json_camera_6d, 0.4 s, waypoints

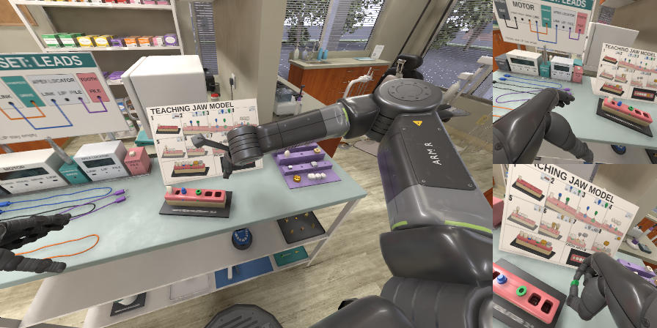R -69 29 555, -26 72 64, -1 -66 75, 2, tips 18 34 106, 18 58 108, 7 45 63, -10 42 56, -22 42 51. L -375 154 331, 56 26 78, 58 55 -60, 96, tips 15 12 123, 21 -106 124, 4 -106 125, -13 -107 122, -28 -104 102. Base. Head -21 39. Camera 512, 1 -75 -66
{"right": {"position": [-0.069, 0.029, 0.555], "rotation": [-0.966, -0.190, -0.178, -0.007, -0.664, 0.748], "gripper": 0.002, "thumb": [0.018, 0.034, 0.106], "index": [0.018, 0.058, 0.108], "middle": [0.007, 0.045, 0.063], "ring": [-0.010, 0.042, 0.056], "little": [-0.022, 0.042, 0.051]}, "left": {"position": [-0.375, 0.154, 0.331], "rotation": [0.585, -0.796, -0.156, 0.582, 0.546, -0.602], "gripper": 0.096, "thumb": [0.015, 0.012, 0.123], "index": [0.021, -0.106, 0.124], "middle": [0.004, -0.106, 0.125], "ring": [-0.013, -0.107, 0.122], "little": [-0.028, -0.104, 0.102]}, "base": [0.000, 0.000, 0.000], "head": [-0.359, 0.688]}

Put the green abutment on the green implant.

{"right": {"position": [-0.149, 0.055, 0.532], "rotation": [-0.999, -0.048, 0.009, 0.038, -0.661, 0.750], "gripper": 0.000, "thumb": [0.019, 0.039, 0.104], "index": [0.019, 0.052, 0.105], "middle": [0.007, 0.045, 0.063], "ring": [-0.010, 0.042, 0.057], "little": [-0.021, 0.042, 0.051]}, "left": {"position": [-0.376, 0.155, 0.330], "rotation": [0.585, -0.796, -0.156, 0.582, 0.546, -0.603], "gripper": 0.096, "thumb": [0.015, 0.012, 0.123], "index": [0.021, -0.106, 0.124], "middle": [0.004, -0.106, 0.125], "ring": [-0.013, -0.107, 0.122], "little": [-0.028, -0.104, 0.102]}, "base": [0.000, 0.000, 0.000], "head": [-0.359, 0.688]}
